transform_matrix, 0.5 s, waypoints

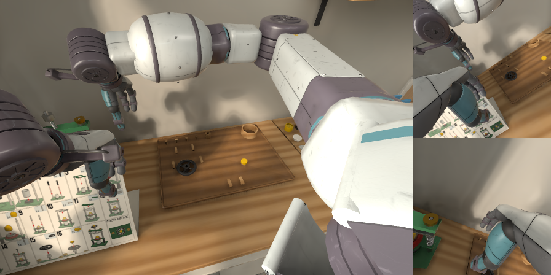R 709 -303 285, 1 3 -100, 65 -76 -1, 85, tips 21 5 153, 34 111 155, 9 111 154. L 499 -133 294, 0 0 -100, -76 65 0, 36, tips 22 -30 153, 33 -86 155, 9 -86 154. Base. Head -52 42. Camera 181 -66 639, 46 -59 -66, -79 -62 0
right matrix: 0.759 0.651 0.008 0.709 0.651 -0.759 0.025 -0.303 0.022 -0.014 -1.000 0.285; gripper: 0.085; thumb: 0.021 0.005 0.153; index: 0.034 0.111 0.155; middle: 0.009 0.111 0.154
left matrix: -0.648 -0.762 -0.002 0.499 -0.762 0.648 -0.003 -0.133 0.003 -0.001 -1.000 0.294; gripper: 0.036; thumb: 0.022 -0.030 0.153; index: 0.033 -0.086 0.155; middle: 0.009 -0.086 0.154
base: 0.000 0.000 0.000
head: -0.907 0.726

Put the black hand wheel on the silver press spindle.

right matrix: 0.773 0.634 -0.004 0.604 0.634 -0.773 0.011 -0.385 0.004 -0.011 -1.000 0.162; gripper: 0.096; thumb: 0.021 0.000 0.153; index: 0.034 0.116 0.155; middle: 0.009 0.116 0.154
left matrix: -0.648 -0.762 -0.001 0.499 -0.762 0.648 -0.001 -0.133 0.002 0.000 -1.000 0.295
